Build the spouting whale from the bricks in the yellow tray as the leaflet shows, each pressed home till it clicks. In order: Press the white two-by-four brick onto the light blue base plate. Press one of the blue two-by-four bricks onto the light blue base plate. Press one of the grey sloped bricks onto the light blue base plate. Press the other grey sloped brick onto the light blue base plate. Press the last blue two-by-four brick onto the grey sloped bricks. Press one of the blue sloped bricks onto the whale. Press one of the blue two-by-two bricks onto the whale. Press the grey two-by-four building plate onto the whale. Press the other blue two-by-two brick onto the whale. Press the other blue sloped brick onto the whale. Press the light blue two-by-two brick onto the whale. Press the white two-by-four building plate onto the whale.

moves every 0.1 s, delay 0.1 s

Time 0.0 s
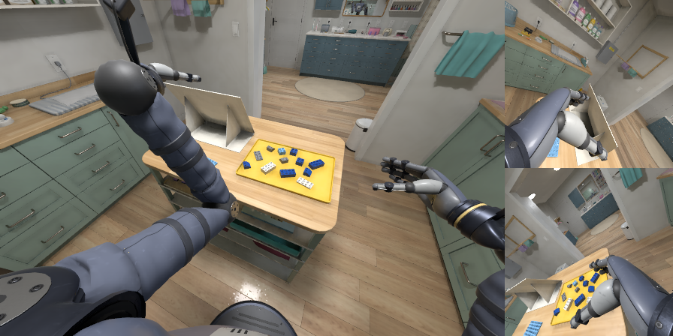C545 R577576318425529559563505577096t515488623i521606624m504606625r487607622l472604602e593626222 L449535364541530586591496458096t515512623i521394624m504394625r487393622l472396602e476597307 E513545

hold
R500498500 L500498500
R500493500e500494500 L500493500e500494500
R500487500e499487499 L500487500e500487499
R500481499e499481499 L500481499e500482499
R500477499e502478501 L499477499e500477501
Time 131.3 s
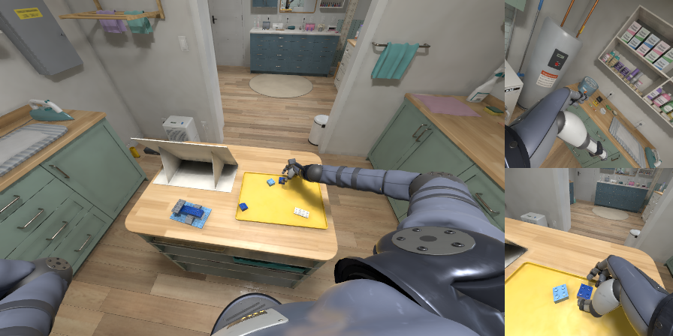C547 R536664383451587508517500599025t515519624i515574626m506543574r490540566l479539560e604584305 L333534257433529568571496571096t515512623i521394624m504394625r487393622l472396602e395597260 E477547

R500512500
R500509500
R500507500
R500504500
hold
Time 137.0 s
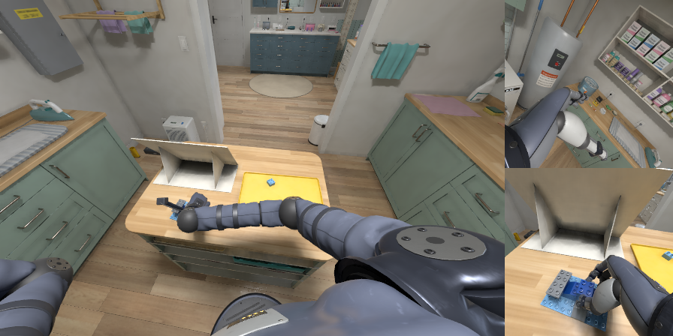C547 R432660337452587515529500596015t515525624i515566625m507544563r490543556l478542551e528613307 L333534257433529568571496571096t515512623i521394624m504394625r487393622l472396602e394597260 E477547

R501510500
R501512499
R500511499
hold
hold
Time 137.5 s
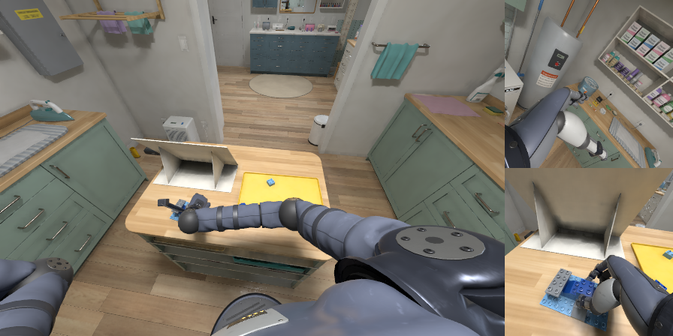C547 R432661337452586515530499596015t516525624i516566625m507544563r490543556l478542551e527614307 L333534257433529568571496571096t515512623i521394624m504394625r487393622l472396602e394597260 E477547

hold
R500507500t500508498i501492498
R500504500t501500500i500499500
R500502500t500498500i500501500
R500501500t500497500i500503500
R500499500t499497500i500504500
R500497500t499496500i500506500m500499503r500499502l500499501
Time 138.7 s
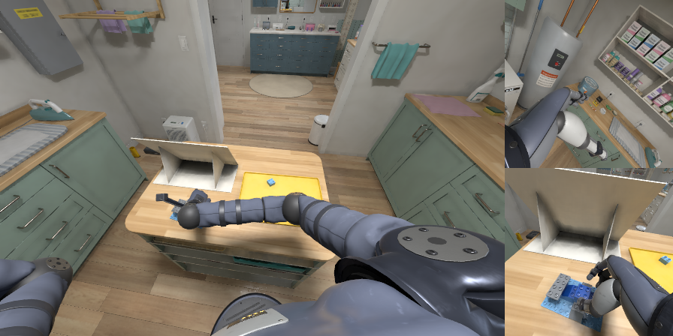C547 R436651337452587512525500597025t516519624i515574625m507543571r490541561l478540555e533611312 L333534257433529568571496571096t515512623i521394624m504394625r487393622l472396602e395597260 E477547

R539482506500484499500l501499504
R544490506500482499500r500500502e561483516
R545496505500481500500e563479512
R544501505499480500500r500499501
R543504506499480499500r500499501
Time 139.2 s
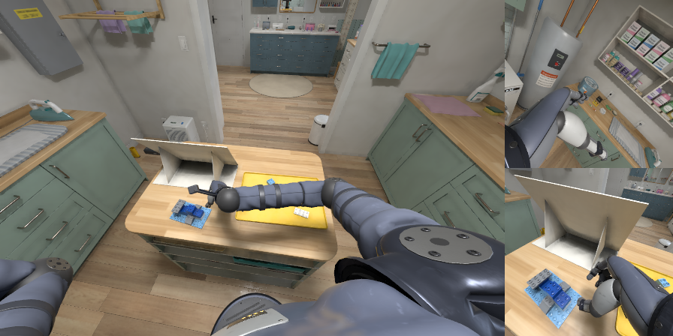C547 R458646339452588496492500600025t516519624i515574625m507544574r490541565l479539559e564602318 L333534257433529568571496571096t515512623i521394624m504394625r487393622l472396602e395597260 E477547

R543506506500481499500
R543509506500481500500
R541512505500482500500e541472496
R538514505500484500500e532473497
R532515504500487500500
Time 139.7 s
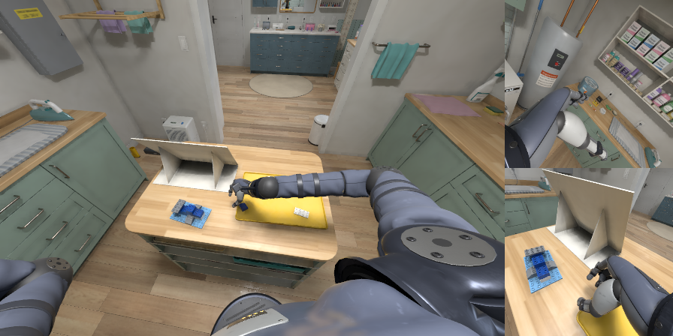C547 R480651342457588481459500591025t516519624i515574625m507544574r490540566l479539559e588588317 L333534257433529568571496571096t515512623i521394624m504394625r487393622l472396602e394597260 E477547

R525515504500489500500
R516515502500492500500
R510513502500496500500
R505508501
hold
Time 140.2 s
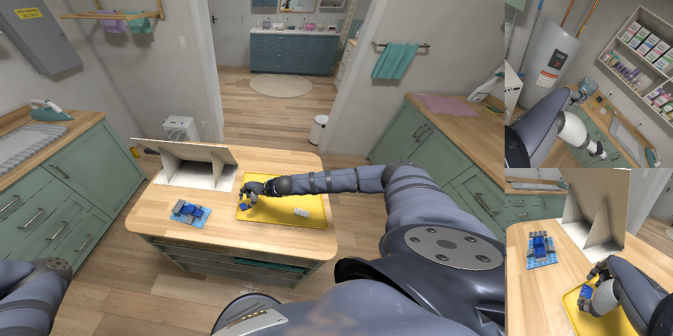C547 R489658343459588476448499585025t516519624i515574625m507544574r490540566l479539559e593584316 L333534257433529568571496571096t515512623i521394624m504394625r487393622l472396602e395597260 E477547

hold
hold
R497507503500499499500
R495514507
R495516507
R497516504
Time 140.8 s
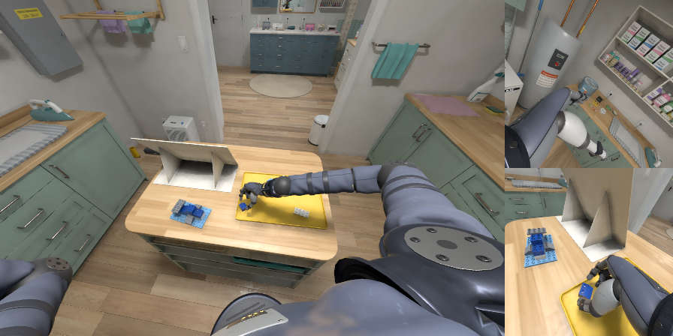C547 R488662345460588475447500585025t516519624i515574625m507544574r490540566l479539559e590586317 L333534257433529568571496571096t515512623i521394624m504394625r487393622l472396602e394597260 E477547

R499515501
R500513500
R500510500
R500507500
hold
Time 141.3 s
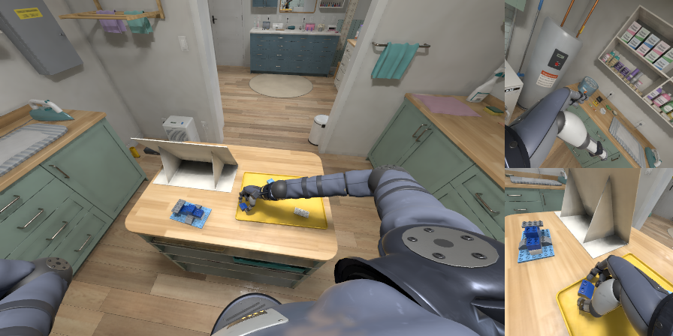C547 R487669346460588475447500585025t516519624i515574625m507544574r490540566l479539559e587590316 L333534257433529568571496571096t515512623i521394624m504394625r487393622l472396602e394597260 E477547

R500501500
hold
hold
Rt499504500i499496500
Rt499505500i499495500
Ri500495500
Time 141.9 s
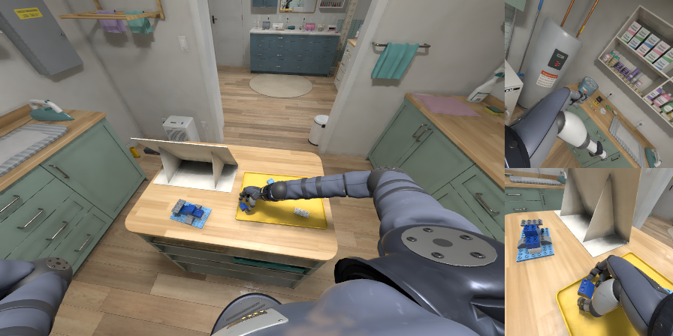C547 R487670345460588475447500585021t515522624i515572626m507544574r490540566l479539559e587590316 L333534257433529568571496571096t515512623i521394624m504394625r487393622l472396602e395597260 E477547

Rt500504500i500494500
Rt500503500i500494500
Rt500501500i500497500
Rt501505499i501494498
Rt501511498i502489497m500500497r500500497l500500498
R500499500t501516496i502485495l501500497
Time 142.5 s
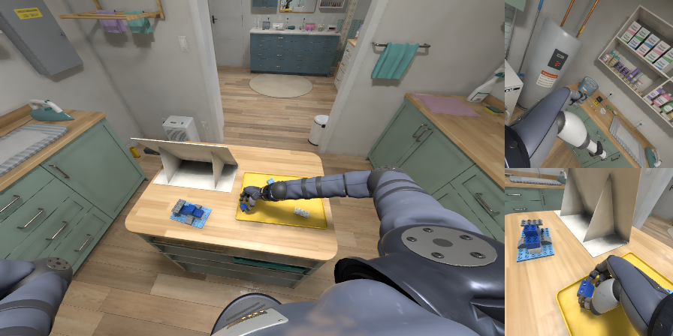C547 R487670345460588475447500585017t515524624i515567625m507544574r490540566l479539559e587590316 L333534257433529568571496571096t515512623i521394624m504394625r487393622l472396602e395597260 E477547

R500491500i502486496m500500497r500500497
R499482500500501500500t501517496i502485496m500500497r500500497l501501497
R494475498500504500500t501516496m500500497r500500497
R486470496499507500500m500500497l500500498e500498501
R477470493500511500500m500500497r500500497l500500498e493506501
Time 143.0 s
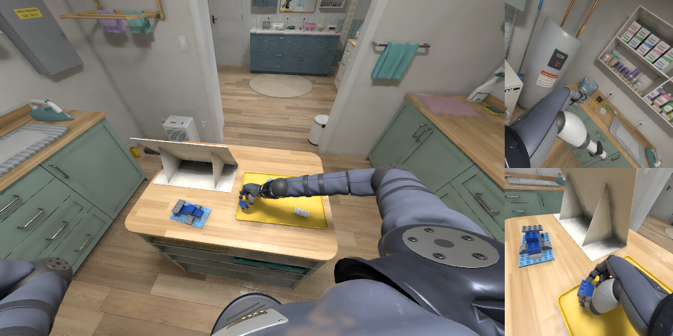C547 R485661345459588477451500587015t515525624i515567625m507544569r490540561l479540555e589588316 L333534257433529568571496571096t515512623i521394624m504394625r487393622l472396602e394597260 E477547

R470472492500515500500e484515501
R466477490500517500500m500500497r500501497l500501498e475521502
R465481491500518500500e467523503
R466486491500518500500m500500497l500501498e461524503
R466489491500518500500e457523502
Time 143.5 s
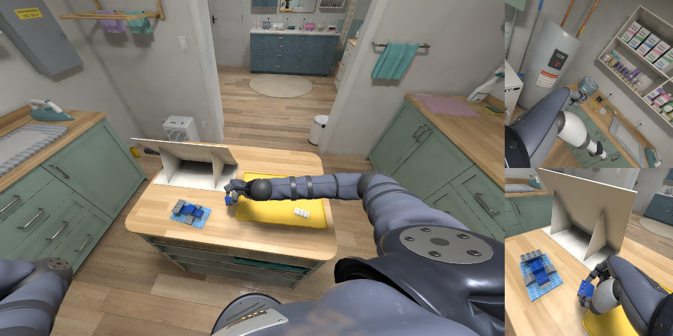C547 R469649341454588490478500598015t515525624i515567625m507544565r490541557l479540552e575598318 L333534257433529568571496571096t515512623i521394624m504394625r487393622l472396602e395597260 E477547

R466492490500518500500m500501498r499501499l500501499e452522500
R466495490500517499500
R466499490500517499500
R467502491501517499500r500502499
R470507492501516500500
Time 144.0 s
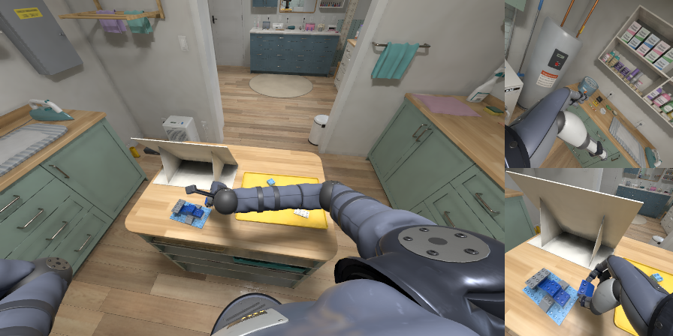C547 R450646336454588505511501599016t515526624i515567625m507545563r490542556l478542551e548609315 L333534257433529568571496571096t515512623i521394624m504394625r487393622l472396602e395597260 E477547

R474513493500514500500e459510487
R482519495500510500500e472507489
R490521497501505500500
R496519498500502500500
R499513499
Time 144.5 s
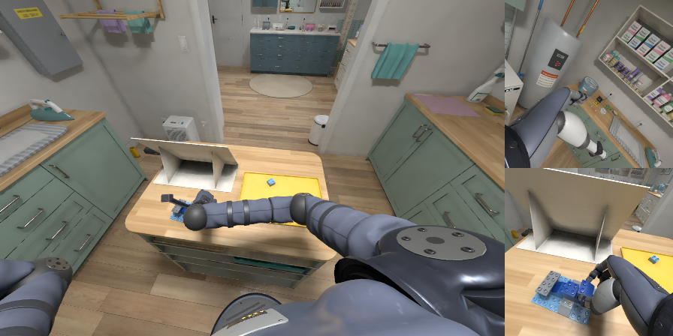C547 R440654334456589514529500596016t515526624i515567625m507545563r490543556l478542551e534614309 L333534257433530568571496571096t515512623i521394624m504394625r487393622l472396602e395597260 E477547

R501508500
hold
hold
hold
R499501501
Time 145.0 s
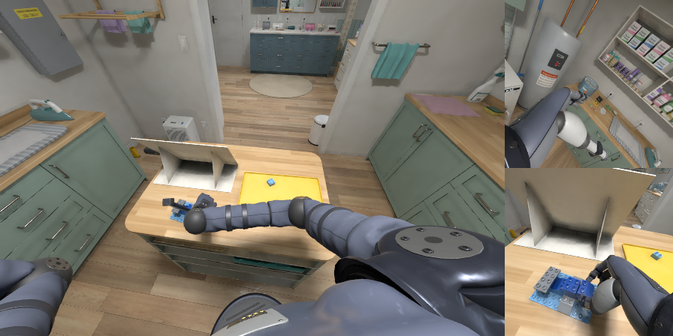C547 R440657334456589514530500595016t515526624i515567625m507545563r490543556l478542551e534614308 L333534257433529568571496571096t515512623i521394624m504394625r487393622l472396602e395597260 E477547

R498502502
R498502502
R499502501
R500503500
R500503499
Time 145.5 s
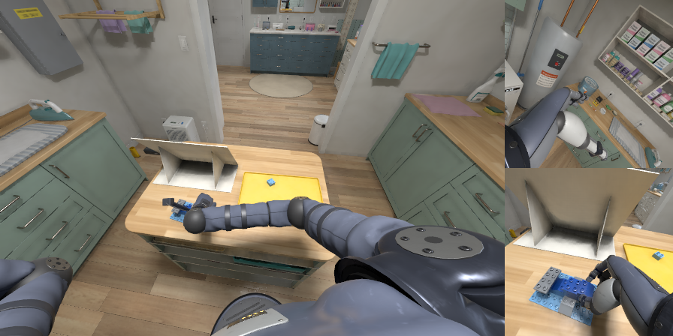C547 R439658335456589514530500595016t515526624i515567625m507545563r490543556l478542551e534614308 L333534257433529568571496571096t515512623i521394624m504394625r487393622l472396602e395597260 E477547

R500503499
R500503500
R500504500
R500506500
R501508499
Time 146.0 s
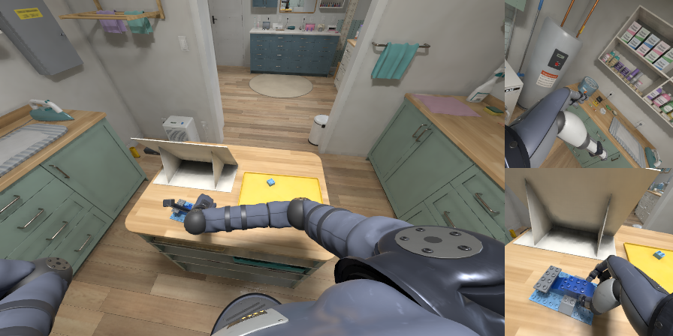C547 R439660335455588514530500596015t515526624i515567625m507545563r490543556l478542551e533615308 L333534257433529568571496571096t515512623i521394624m504394625r487393622l472396602e394597260 E477547

R501509499
R501511499
R501511499
R501511499
hold
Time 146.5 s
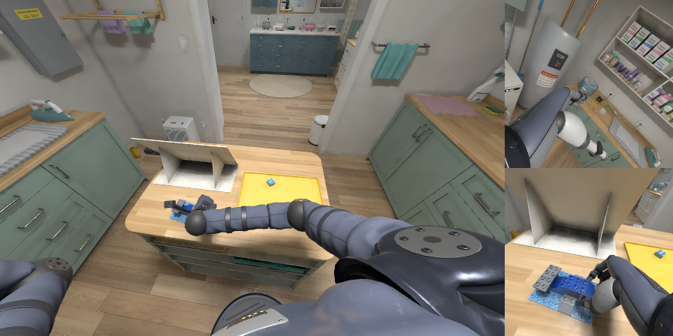C547 R439661335455588514530500596015t516526624i516567625m507545563r490543556l478542551e533615307 L333534257433529568571496571096t515512623i521394624m504394625r487393622l472396602e394597260 E477547

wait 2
Rt501522493i503477492
R500510499t501526491i504473490
R500511499t501527491
R501512499
R501513499i504473490
R501514499
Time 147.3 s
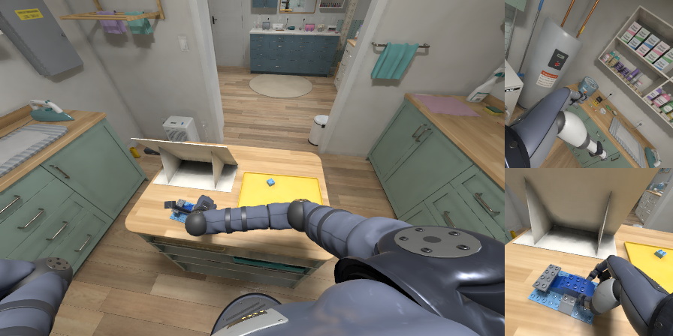C547 R439661335454588515530499596014t516527624i515567625m507545563r490543556l478542551e533616307 L333534257433529568571496571096t515512623i521394624m504394625r487393622l472396602e394597261 E477547

R501515499
R501516499e499500499
hold
hold
hold
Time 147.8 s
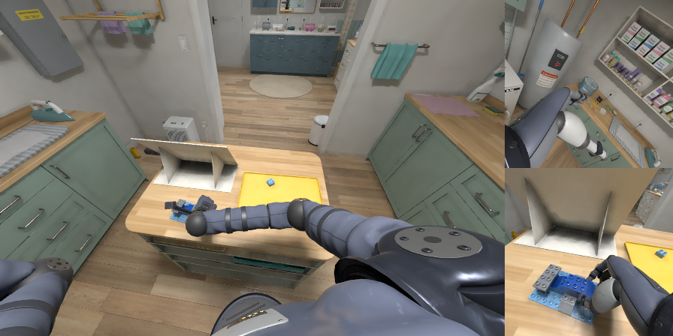C547 R439661335454587515529499596014t516527624i515567625m507545563r490543556l478542551e533615308 L333534257433529568571496571096t515512623i521394624m504394625r487393622l472396602e394597261 E477547

R501512499t500514496i502485496
R501508499t499500500i500499500
R500504500t500498500i500501500
R500501500t500497500i500502500
R500497500t500497500i500503500
R500496500t500493500i500508500m500499503r500499502l500499501
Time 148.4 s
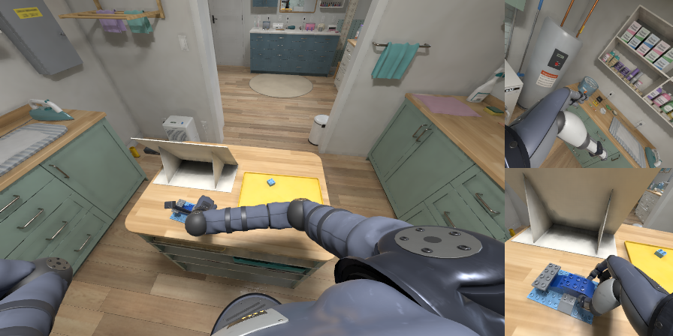C547 R439661334455589514530500596019t516523624i515570625m507545563r490543556l478542551e534615307 L333534257433530568571496571096t515512623i521394624m504394625r487393622l472396602e395597260 E477547

R500490500t499493500i500508500m500499507r500496504l501497503
R501483500m500499508r500499505l501498505
R508477504500502500500m499499507r500499503
R516473509500504500500m499500505r500501505l500500502e511492511
R529476516500507500500l500501503e519492512
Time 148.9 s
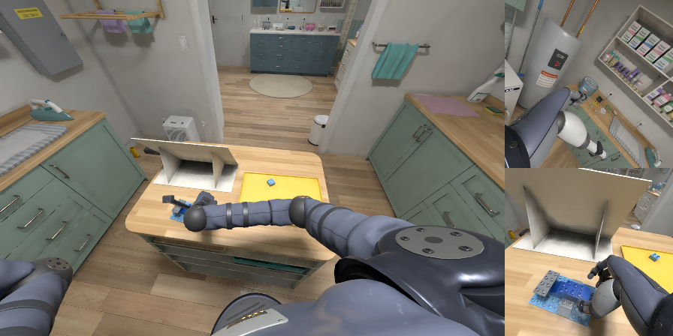C547 R443652336456588515532500595029t516516624i515577625m506543572r490541561l479539556e536613310 L333534257433529568571496571096t515512623i521394624m504394625r487393622l472396602e395597260 E477547

R539482521500511500500m500500502e526495509
R545489524500512500500r500500502l500500503e530497506
R546494524500513500500e532497504
R546498525501513500500r500499501e532497502
R546500525501513501500r500499501e531496500
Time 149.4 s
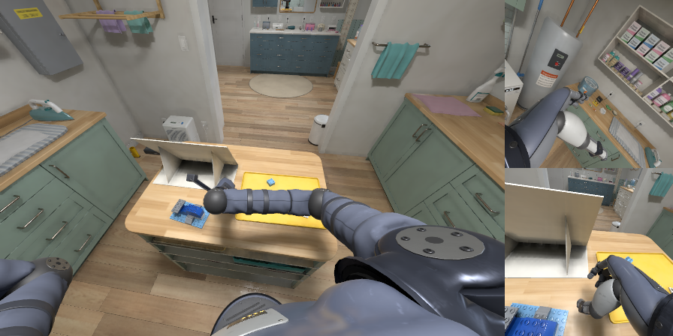C547 R466646349460588525552500585030t515516624i515578625m506543574r490541565l478539559e552610313 L333534257433529568571496571096t515512623i521394624m504394625r487393622l472396602e394597260 E477547

R547502525500513500500e531496499
R547503525500513500500e529496498
R546505525501513500500e528496497
R546507525501513500500e526495497
R546509525500513500500e525494496
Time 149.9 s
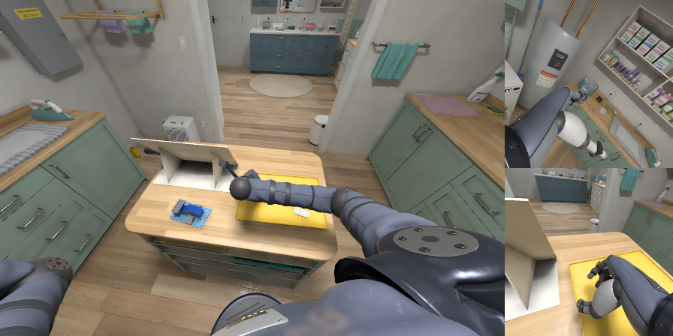C547 R491648364466587535571500570030t515516624i515578625m506543574r490540566l478539559e568608312 L333534257433529568571496571096t515512623i521394624m504394625r487393622l472396602e394597260 E477547

R545510524500512500500e522494496
R541510523501511500500e519495496
R537512520501511500500e515497496
R531513517500509500500
R525512514500507500500
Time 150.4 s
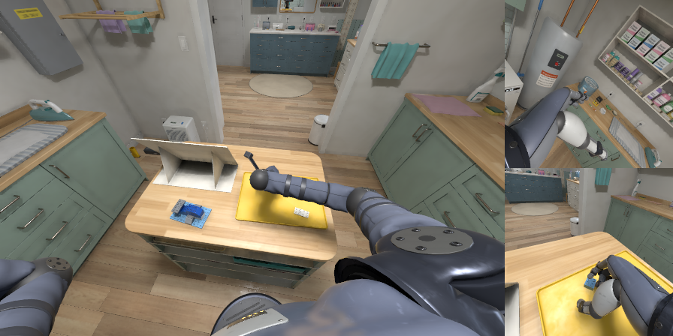C547 R513654376474587541584500554030t515516624i515578625m506543574r490540566l478539559e577606310 L333534257433529568571496571096t515512623i521394624m504394625r487393622l472396602e394597260 E477547

R517512509501505500500
R511512505501503500500
R505507502
hold
hold
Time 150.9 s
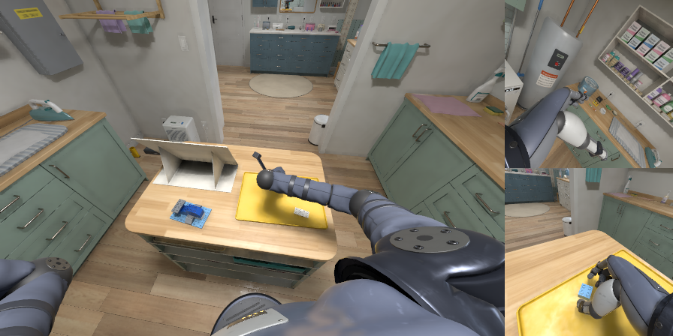C547 R518658379475587543587500550030t515516624i515578625m506543574r490540566l478539559e579606309 L333534257433529568571496571096t515512623i521394624m504394625r487393622l472396602e395597260 E477547

R503507502
R507514505
R507517504
R505516503
R502515501
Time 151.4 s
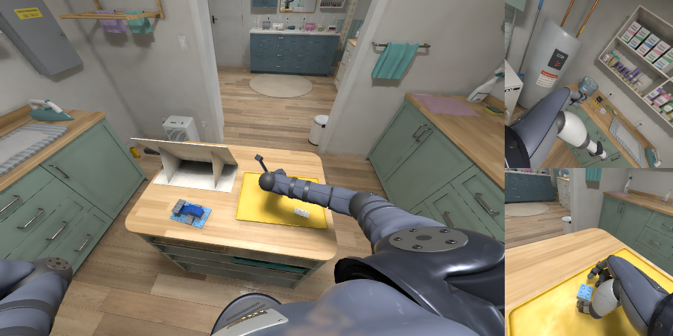C547 R521665380476587543587500550030t515516624i515578625m506543574r490540566l478539559e579608307 L333534257433529568571496571096t515512623i521394624m504394625r487393622l472396602e394597260 E477547

R500513500e496502500
R499510499e497500501
R500506500
R500503500
hold
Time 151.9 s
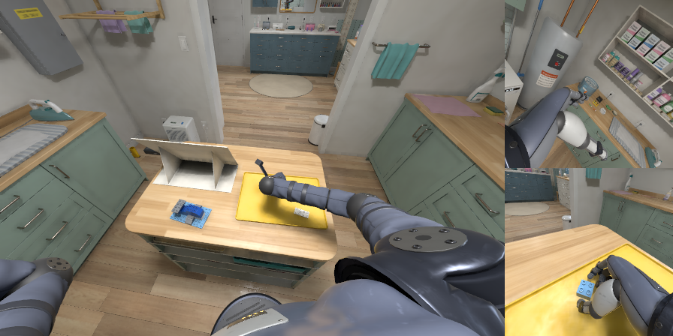C547 R521670380476587543587500550030t515516624i515578625m506543574r490540566l478539559e577609307 L333534257433529568571496571096t515512623i521394624m504394625r487393622l472396602e395597260 E477547

R500500500
hold
Rt499504500i500496500
Ri500495500
Rt500504500
Rt500504500i500495500
Ri500495500
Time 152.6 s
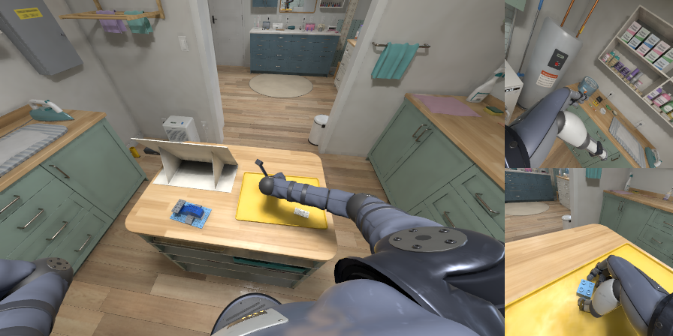C547 R521670380476587543587500550023t515520624i515573625m506543574r490540566l478539559e577609307 L333534257433529568571496571096t515512623i521394624m504394625r487393622l472396602e395597260 E477547

Rt500503500i500495500
Rt500503501i500495500
Ri500495500
Rt500503500i500495500
Ri500497499
Rt500509498i501491498m500500498r500500498l501500499
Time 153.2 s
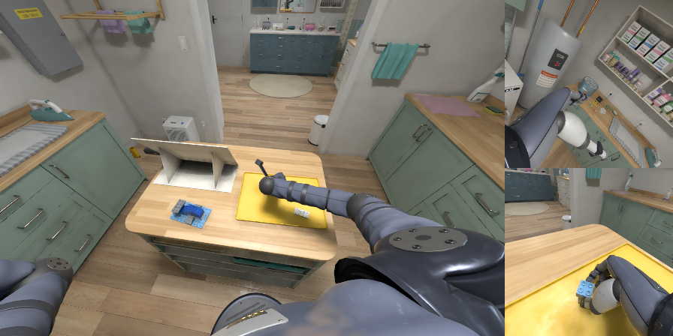C547 R521670380476587543587500550017t515523625i515567626m506543574r490540566l478539559e577609307 L333534257433529568571496571096t515512623i521394624m504394625r487393622l472396602e395597260 E477547

Rt501515496i502486496m500500497r500500497l501500497
R500499500t501516496i502485496m500500497
R500491500t502517496i503484496m500500497r500500497
R499482499i502484495m500500497r500500497l501501498
R493476496499499500500m500500497l501501498
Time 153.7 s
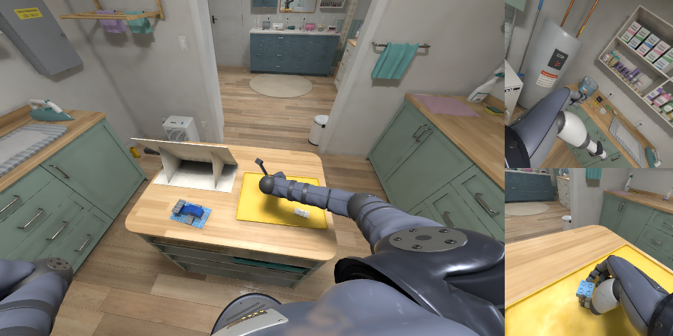C547 R521666380476587543587499550015t515525624i516566626m506543570r490540562l479540556e578608308 L333534257433529568571496571096t515512623i521394624m504394625r487393622l472396602e395597260 E477547

R484473492499496500500i502484495m500500497r500500497l500501498
R474472488500493500500
R466473484500492500500m500500497r500501497l500500498e491498508
R460476481500491500500e486499509
R458479480500490500500m500500497r500501498l500501498e482502507
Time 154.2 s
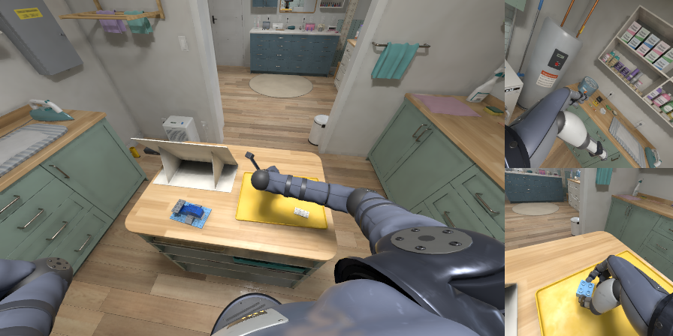C547 R506651373470587539580500560015t515525624i515566625m506543565r490541558l479540553e575606311 L333534257433529568571496571096t515512623i521394624m504394625r487393622l472396602e394597260 E477547

R457482480500489500500e479503506
R457485479500489500500m500501498r499501499e477503506
R456486479500489500500e475503505
R456488479500489500500e473504505
R456489479500489500500m500501500r500501499l500500499e472503504
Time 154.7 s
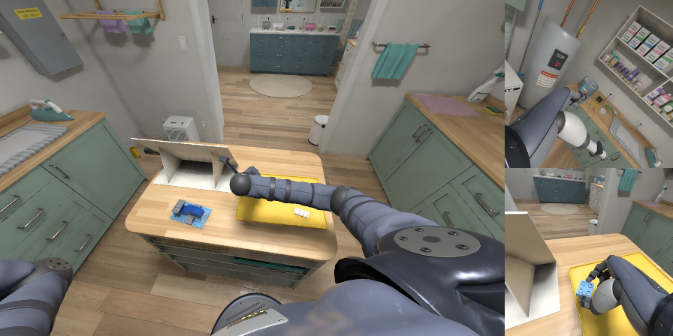C547 R482643361463587533566500575015t515525624i515566625m506544563r490542557l478541552e562608314 L333534257433529568571496571096t515512623i521394624m504394625r487393622l472396602e395597260 E477547

R455491479500489500500e471503503
R455493479500489501500e470502502
R455495478500489501500e470502501
R455496478500488500500e468501500
R455498478500488500500e468500499
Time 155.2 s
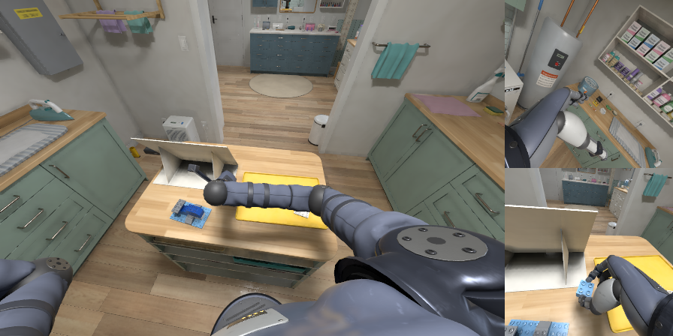C547 R457640349457587524549500587016t515525624i515566625m506545563r490542556l478541551e545609315 L333534257433529568571496571096t515512623i521394624m504394625r487393622l472396602e395597260 E477547

R455502479500489500500e468500497
R457505480500490501500e469500495
R462510482500491501500e474501493
R469514485500492500500
R479518489500494500500
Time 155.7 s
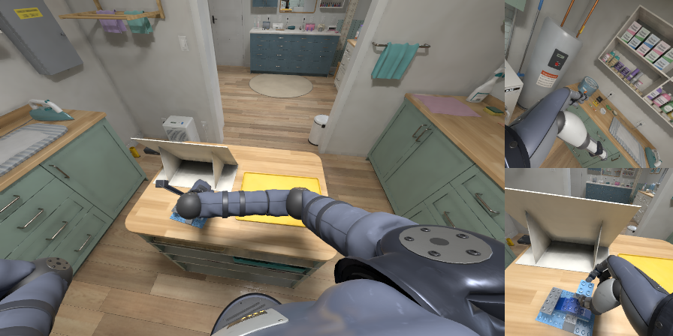C547 R436644339454587516532499595016t515525624i515566625m506545563r490542556l478541551e530610312 L333534257433529568571496571096t515512623i521394624m504394625r487393622l472396602e395597260 E477547

R488521493
R495519497500498501500
R500514500
R501507501500500500500
hold
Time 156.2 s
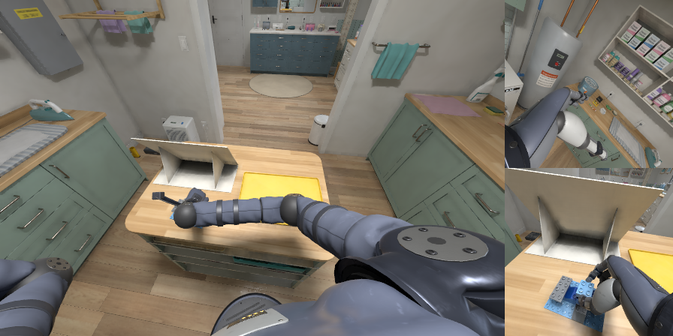C547 R432652337453587515529500596016t515525624i515566625m506545563r490542556l478541551e528612309 L333534257433529568571496571096t515512623i521394624m504394625r487393622l472396602e395597260 E477547

R500500499
hold
hold
hold
R501502501
R501503501
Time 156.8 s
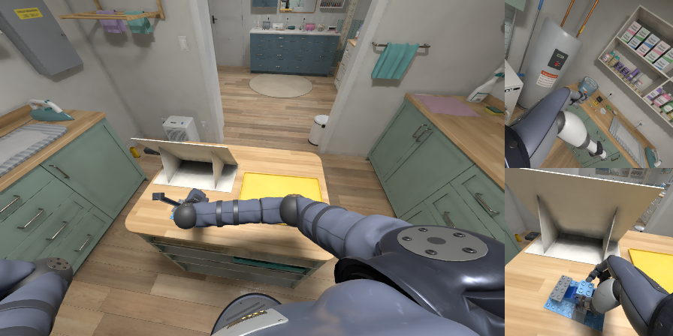C547 R432653337453587515529500596016t515525624i515566625m506545563r490542556l478541551e528612309 L333534257433529568571496571096t515512623i521394624m504394625r487393622l472396602e395597260 E477547

R501504501
R500504500
R500503500
R500503500
R500504500
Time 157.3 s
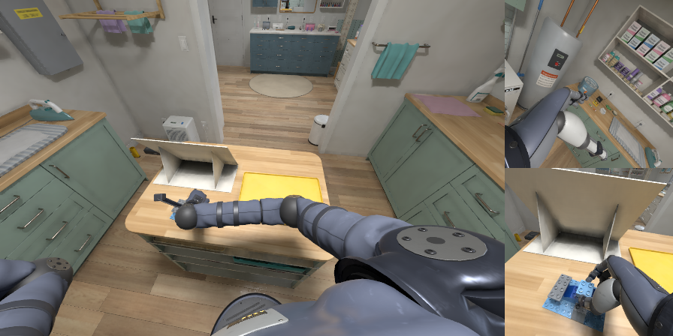C547 R432654337453587515529500596016t516525624i515566625m506545563r490542556l478541551e528613308 L333534257433529568571496571096t515512623i521394624m504394625r487393622l472396602e395597260 E477547

R501506500e500499502
R501507500
R500509500
R500511500
R501511499
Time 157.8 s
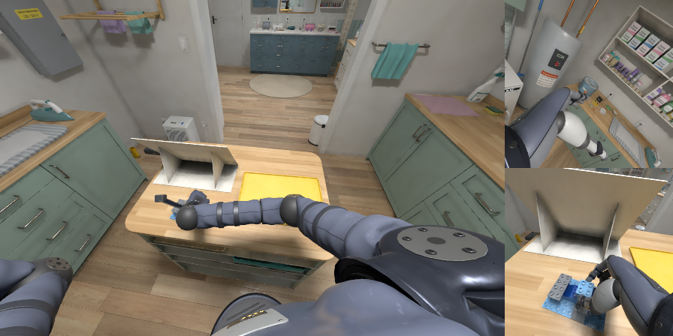C547 R432656337452587515529499596016t516525624i516566625m506545563r490542556l478541551e528612309 L333534257433529568571496571096t515512623i521394624m504394625r487393622l472396602e394597260 E477547

R501510499
hold
R500510500
hold
Rt499512497i501488497
R500507500t499504499i500496499
R500504500t500499500i500501500
R500502500t500498500i500502500
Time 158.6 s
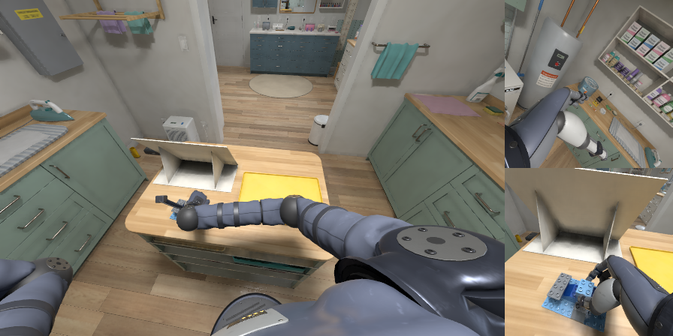C547 R432656337452587515529499596017t517524624i516567625m506545563r490542556l478541551e528613308 L333534257433529568571496571096t515512623i521394624m504394625r487393622l472396602e394597260 E477547

R500499500t500497500i500503500
R500497500t500496500i500504500
R500496500t499493500i500509500m500499505r500500503l500499504
R500490500t499495500m500500506r500499504l500499503
R502483500t499497500m500500506r500498507l501498506
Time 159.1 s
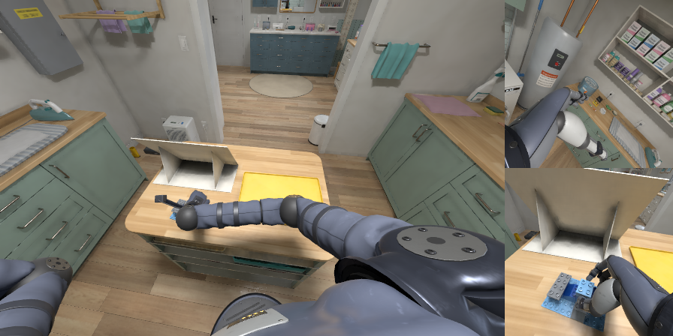C547 R432655337453587515529500596026t516518624i516574625m506544565r490542557l478541553e528612309 L333534257433529568571496571096t515512623i521394624m504394625r487393622l472396602e394597260 E477547

R511477501499500499500t499499500m500500506r500499504l501500503
R518477500499500497500m500499505r500500504l500500503e513493511
R514485500m500499504r500500502l500500502
R506495500r500500502
Ri499500500r500500502
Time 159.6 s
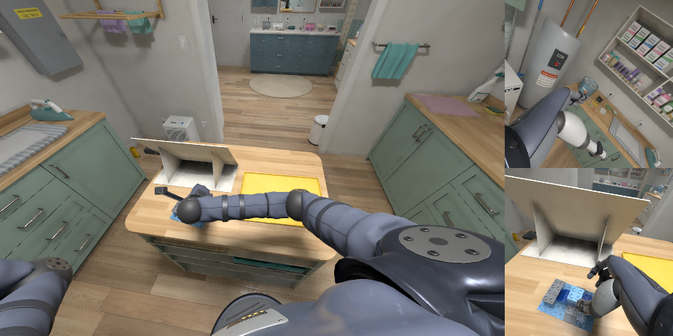C547 R438646337455588514529500596030t515516624i516577625m506544574r490541564l478540558e532610312 L333534257433529568571496571096t515512623i521394624m504394625r487393622l472396602e394597260 E477547

R499500500r500500502l501500501
hold
Rr500499501
Rt499499500i500501500
Rt499493501i500508501
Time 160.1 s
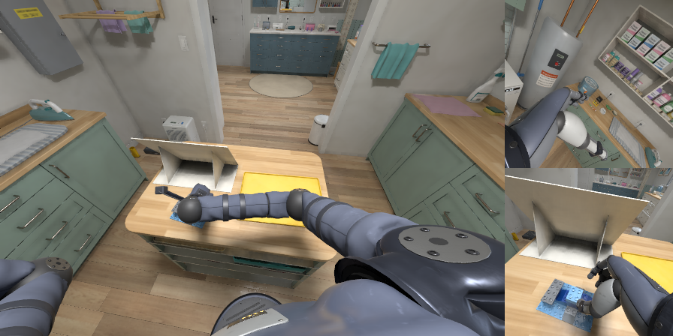C547 R438646337455588514529500596030t515516624i515578625m506544574r490540566l479540559e532610312 L333534257433529568571496571096t515512623i521394624m504394625r487393622l472396602e395597260 E477547

Rt499483501i500518501
Rt500476499i500523499
Rt501478498i501520497
Rl500499501
hold
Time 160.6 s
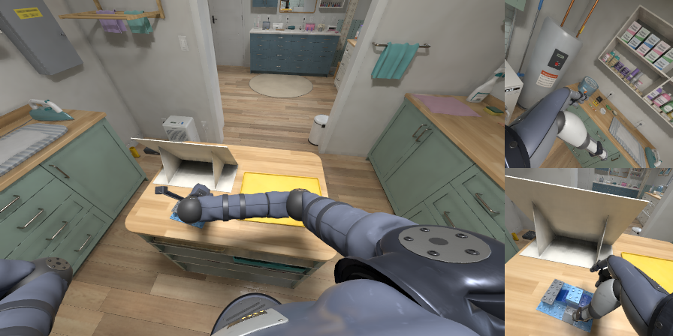C547 R438646337455588514529500596068t515491624i515603624m506544574r490540566l479540559e532610312 L333534257433529568571496571096t515512623i521394624m504394625r487393622l472396602e395597260 E477547

hold
hold
R521496500499501497500t500508502i500492502
R543492500498501495500t500516501i500483499
R554494500498501494500t500516500i500483497e542496508
